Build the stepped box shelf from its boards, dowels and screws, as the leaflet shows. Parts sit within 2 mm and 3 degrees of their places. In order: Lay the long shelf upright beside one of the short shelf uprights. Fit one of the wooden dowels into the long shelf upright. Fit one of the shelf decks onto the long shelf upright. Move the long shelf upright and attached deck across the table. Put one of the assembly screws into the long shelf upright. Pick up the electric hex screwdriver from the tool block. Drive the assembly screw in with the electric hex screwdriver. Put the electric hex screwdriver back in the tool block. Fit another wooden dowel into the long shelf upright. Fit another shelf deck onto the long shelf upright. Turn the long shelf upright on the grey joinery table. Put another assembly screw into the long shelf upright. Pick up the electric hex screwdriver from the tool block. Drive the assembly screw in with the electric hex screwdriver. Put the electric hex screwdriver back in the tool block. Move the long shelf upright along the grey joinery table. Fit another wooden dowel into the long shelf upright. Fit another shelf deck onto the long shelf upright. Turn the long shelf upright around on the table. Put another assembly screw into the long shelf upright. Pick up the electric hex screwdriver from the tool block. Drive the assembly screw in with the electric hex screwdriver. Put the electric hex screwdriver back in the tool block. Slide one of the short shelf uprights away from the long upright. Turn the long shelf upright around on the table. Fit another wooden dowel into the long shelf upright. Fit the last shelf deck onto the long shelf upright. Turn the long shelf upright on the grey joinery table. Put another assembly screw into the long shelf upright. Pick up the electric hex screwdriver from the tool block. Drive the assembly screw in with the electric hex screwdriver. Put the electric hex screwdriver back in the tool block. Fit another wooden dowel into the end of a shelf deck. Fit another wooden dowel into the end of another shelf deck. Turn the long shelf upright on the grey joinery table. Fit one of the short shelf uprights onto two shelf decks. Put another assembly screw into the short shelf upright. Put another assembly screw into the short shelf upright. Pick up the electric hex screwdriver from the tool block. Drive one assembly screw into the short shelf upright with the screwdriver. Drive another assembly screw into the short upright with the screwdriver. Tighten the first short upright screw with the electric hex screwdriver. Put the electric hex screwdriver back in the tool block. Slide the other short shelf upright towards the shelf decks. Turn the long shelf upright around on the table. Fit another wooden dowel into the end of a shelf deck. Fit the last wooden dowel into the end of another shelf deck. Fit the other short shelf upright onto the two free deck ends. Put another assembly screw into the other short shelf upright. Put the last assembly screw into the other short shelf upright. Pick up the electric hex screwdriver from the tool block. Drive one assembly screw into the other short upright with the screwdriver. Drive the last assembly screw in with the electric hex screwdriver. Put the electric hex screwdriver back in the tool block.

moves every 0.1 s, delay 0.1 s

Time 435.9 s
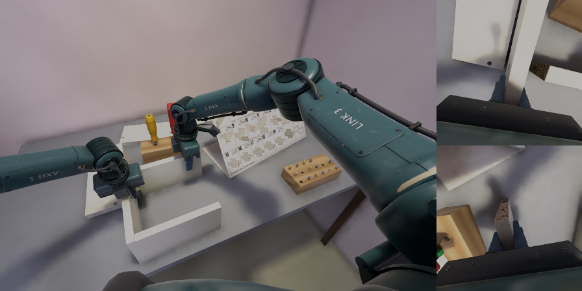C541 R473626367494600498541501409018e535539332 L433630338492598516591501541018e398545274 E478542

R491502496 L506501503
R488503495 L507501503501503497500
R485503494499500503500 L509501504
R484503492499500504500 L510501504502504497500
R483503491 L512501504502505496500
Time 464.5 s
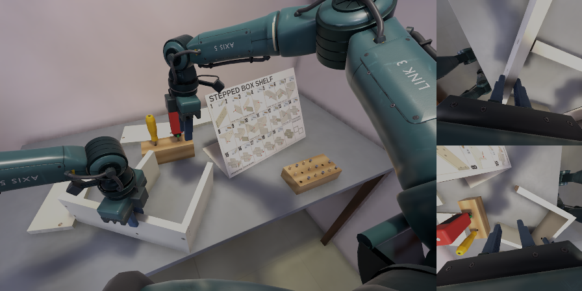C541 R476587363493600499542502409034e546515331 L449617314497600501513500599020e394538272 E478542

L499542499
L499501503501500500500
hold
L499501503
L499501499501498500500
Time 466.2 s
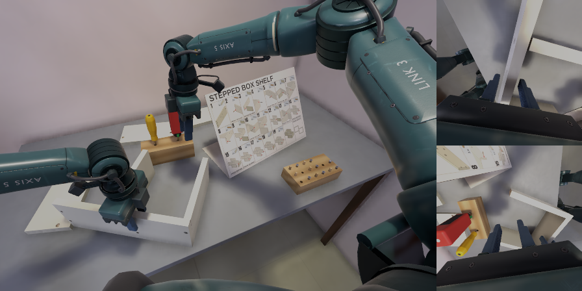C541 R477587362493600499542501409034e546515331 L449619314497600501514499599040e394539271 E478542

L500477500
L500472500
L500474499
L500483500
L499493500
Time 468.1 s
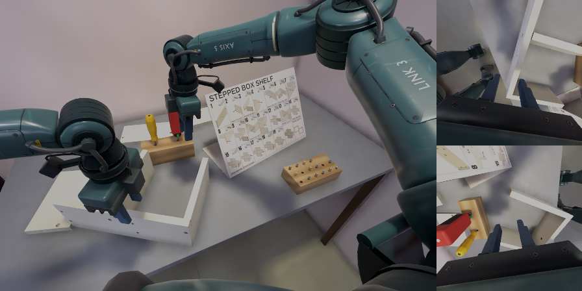C541 R477588362493600499542501409034e546515331 L456594306497600502514498599040e393526268 E478542

L502500497
hold
hold
B497502502
B489509507
B478517514
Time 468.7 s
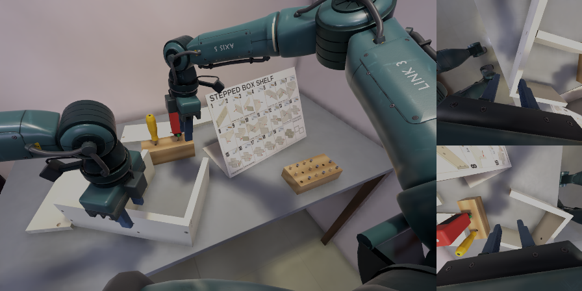C541 R476588362493600498542501409034e546515331 L457594304497600501514499599040e393525269 E478542

B469524520
B465527522
B467526521
B473521518
B483513512
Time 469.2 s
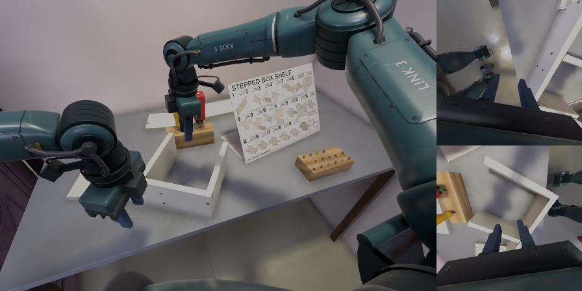C541 R477588362493600499542502409034e548515333 L457594305497600502514499599040e394525272 E478542

hold
hold
hold
hold
hold
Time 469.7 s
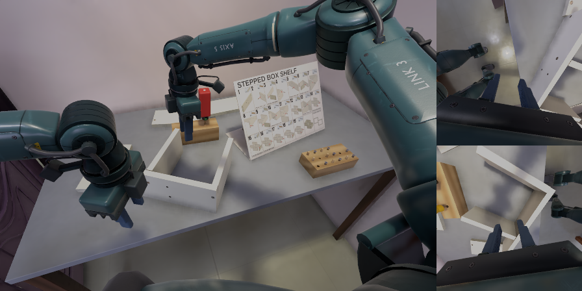C541 R477588362493600498542501409034e546515330 L457594304497600502514499599040e393525268 E478542

hold
hold
R506503502498493504489
R514505503495485509500
R522508506494479513500
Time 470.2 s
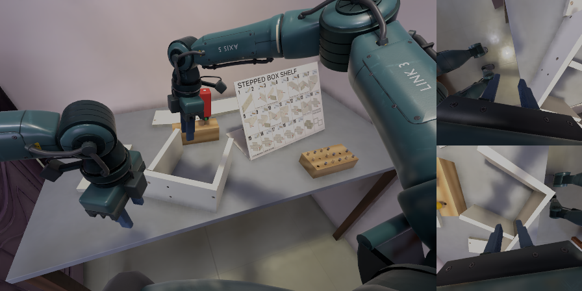C541 R478589363490599496548501412025e548516331 L457594304497600502514499599040e394525269 E478542

R527511508494475516500
R532512509496474518500
R535512511500474520500
R538513512504475521500
R542514513507477522500
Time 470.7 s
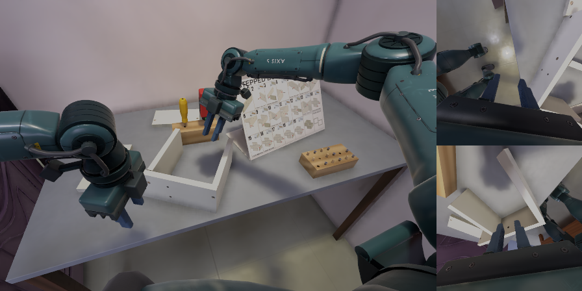C541 R494594368464591480580518443023e569529332 L457594304497600502514499599040e393525269 E478542

R546515514511478521500
R549516515515480520500
R550516515518482519500
R552516514520484516500
R553516512521486513500
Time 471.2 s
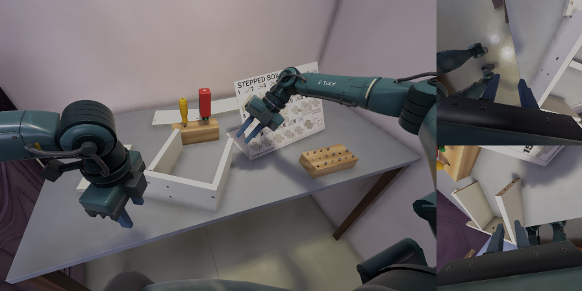C541 R520603376440578483580558484023e590542324 L457594304497600502514499599040e393525269 E478542

R554515511523487511500
R555515510524488508500
R555514509525490505500
R556513507526491503500
R557513505526491500500
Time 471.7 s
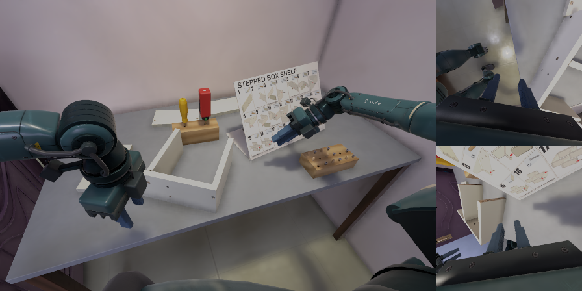C541 R547610382430571499569568524023e605548312 L457594304497600502514499599040e393525269 E478542

R558512503526491497500
R558511501525491495500
R559509500525491493500
R558508498525491491500
R558506496525491488500
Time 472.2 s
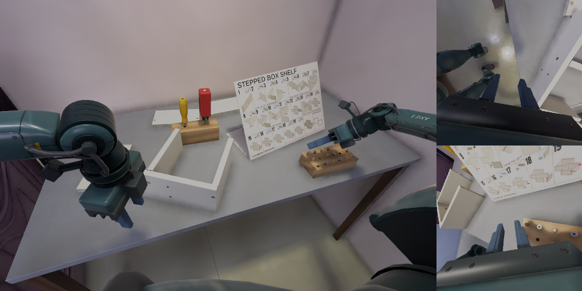C541 R582617383432570524564539566023e614548302 L457594304497600502514499599040e393525269 E478542

R556505495524492487500
R546503495519493488500
R534502496513494491500
R518501498507497495500
hold
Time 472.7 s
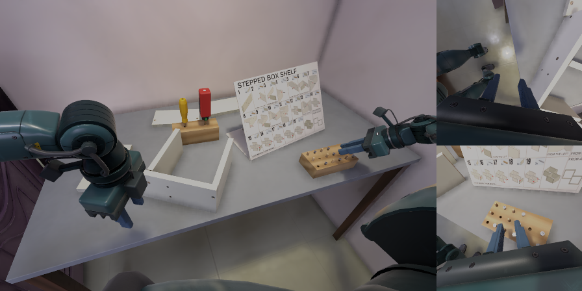C541 R605619381442570540559503581023e619545294 L457594304497600502514499599040e393525269 E478542

hold
hold
R500500500
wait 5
R500509500
R500517500501499500500
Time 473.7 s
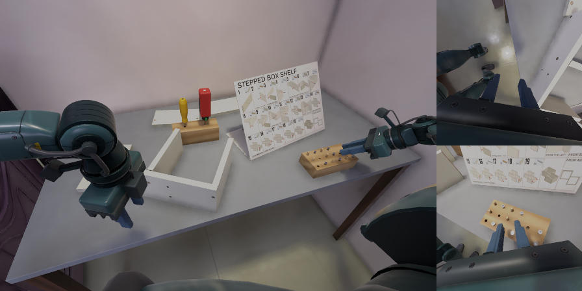C541 R606619381442570542559500581023e620545294 L457594304497600502514499599040e393525269 E478542

R500519500
R501515500
R500512500
R500511500
R500507500e497501504
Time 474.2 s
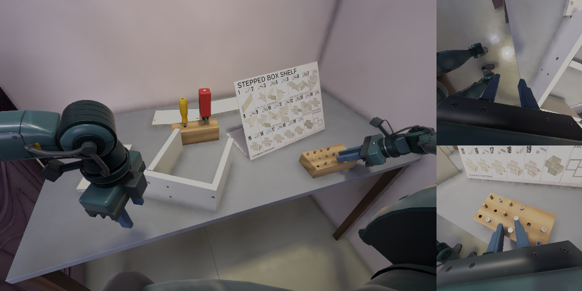C541 R606627381442570542558500581023e617550297 L457594304497600502514499599040e393525269 E478542

hold
hold
hold
R500501500500500500477
hold
hold
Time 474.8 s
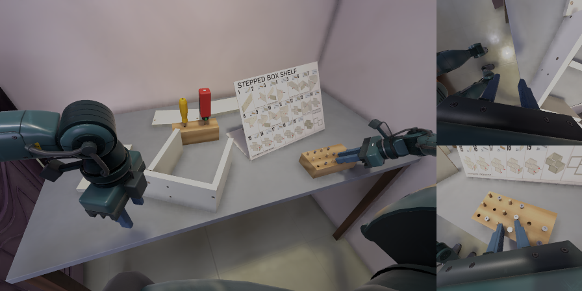C541 R606629381442570542558500581023e616550298 L457594304497600502514499599040e393525269 E478542

hold
hold
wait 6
R500500501
hold
hold
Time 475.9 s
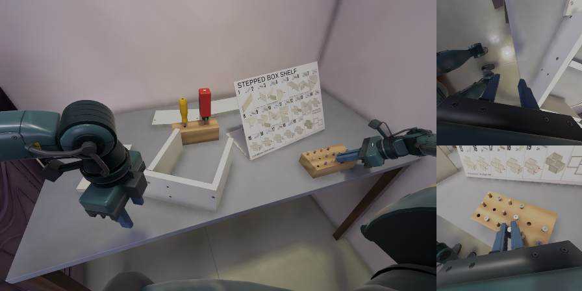C541 R606629381442570542558500581008e616551298 L457594304497600502514499599040e393525269 E478542

hold
R500489500
R500478500
R500472500
R499473499
R499473500
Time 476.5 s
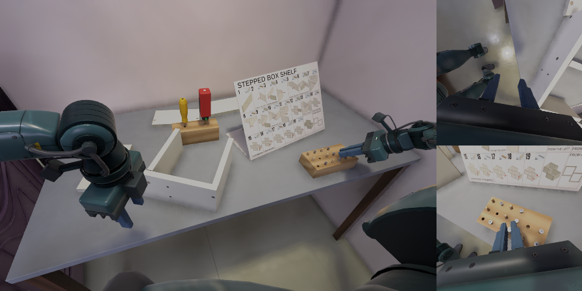C541 R606621382442570542558499581008e619546295 L457594304497600502514499599040e393525269 E478542

R500474500
R500484500
R500494500
hold
hold
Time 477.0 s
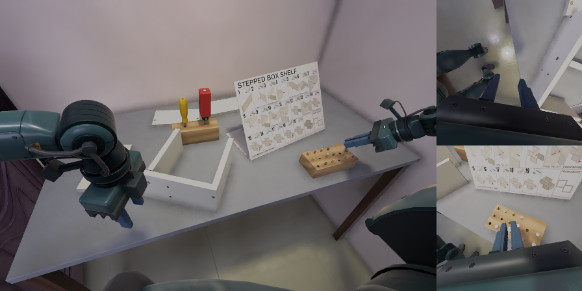C541 R606611381442570542558500581008e621541292 L457594304497600502514499599040e393525269 E478542

R487497492499498498500
R472494483498496496500
R459491475498495494500
R452489470498494494500
R449489468497493493500
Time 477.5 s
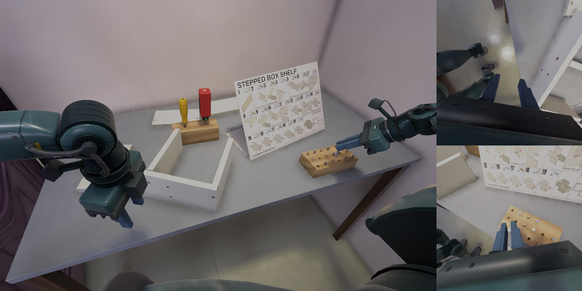C541 R593608373445575537553498585008e624536286 L457594304497600502514499599040e393525269 E478542

R448490468497492493500
R448491468497492493500e502493492
R448491468497493494500e501498496
R448492468497493494500
R449493468497493493500
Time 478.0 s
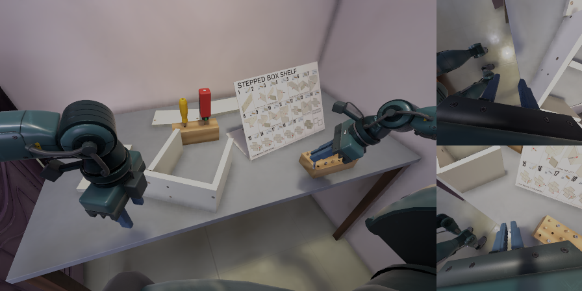C541 R565603356451583526541496591008e626531279 L457594304497600502514499599040e393525269 E478542

R449494468497493493500
R449494468497493493500
R448495468497493493500
R449495468497493493500
R449495469497493493500
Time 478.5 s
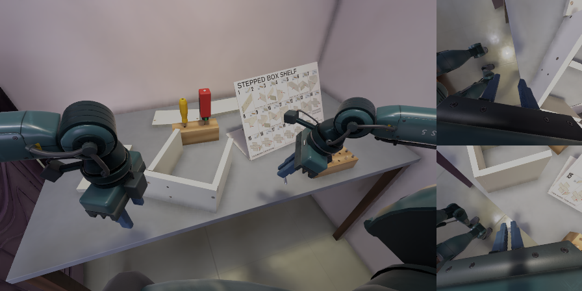C541 R540600339460590517529495596008e623536287 L457594304497600502514499599040e393525269 E478542

R449496469496493493500
R449497469496494493500
R449498468497494493500e447533550
R449499468497493493500e438526548
R451499470497493493500
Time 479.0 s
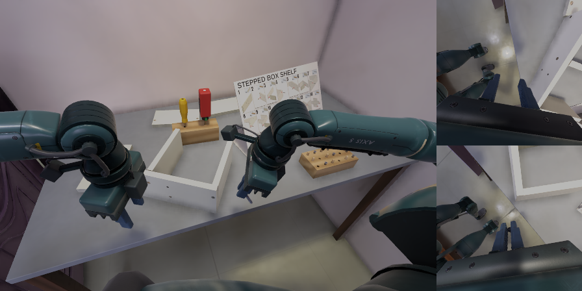C541 R510598320472596506515498599008e604554312 L457594304497600502514499599040e393525269 E478542

R460499475498494494500
R470499481499496496500
R484500490499498498500
R495500496
hold
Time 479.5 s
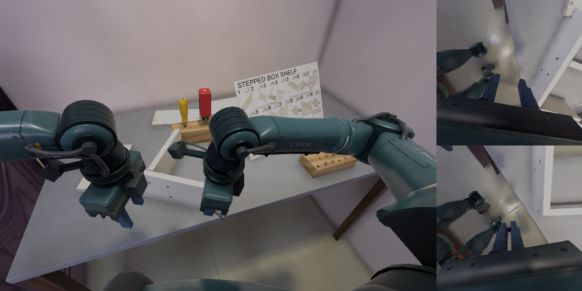C541 R494598310480598502507500600008e577562326 L457594304497600502514499599040e393525269 E478542

hold
hold
B500505495
B499513487
B498521478
B497526474
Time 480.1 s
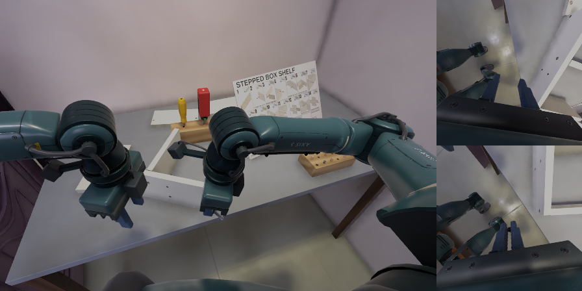C541 R494598310480598501507500600008e576562325 L456594304497600502514499599040e392525269 E478542

B497526475
B498521479
B499513487
hold
hold
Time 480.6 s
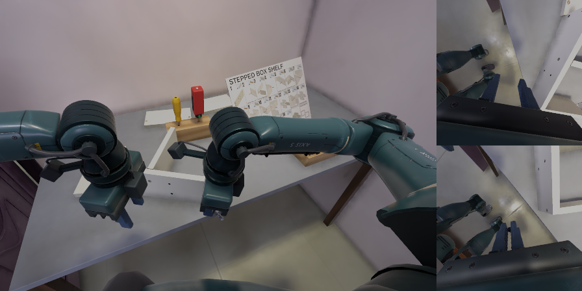C541 R495598310480598502507500600008e577562326 L457594304497600502514499599040e394525269 E478542

hold
hold
hold
L496495511499500496500
L493491524497499492500
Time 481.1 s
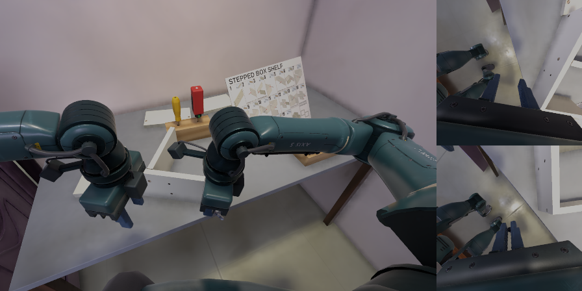C541 R494598310480598501507500600008e577562326 L457594304497600502514499599040e393525269 E478542

L496491537496500488500
R498501499500499500500 L503493546495501485500
R488504494503493500500 L511500551496501484500
R475509488506485500500 L515508551498500485500
R463514485509478499500 L515516548500500486500
